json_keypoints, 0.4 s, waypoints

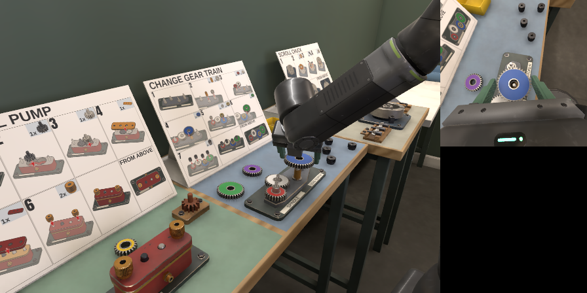R 459 -84 90, 26 -54 -80, -90 -44 0, 75. Camera 57 524 442, 69 -59 -42, -65 -76 -1
{"arm": {"points": [428.2, -20.0, 186.3, 502.0, -63.3, 89.6, 416.3, -105.2, 89.9]}}

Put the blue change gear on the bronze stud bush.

{"arm": {"points": [427.7, -21.0, 163.5, 497.5, -65.2, 66.5, 421.1, -103.3, 66.5]}}
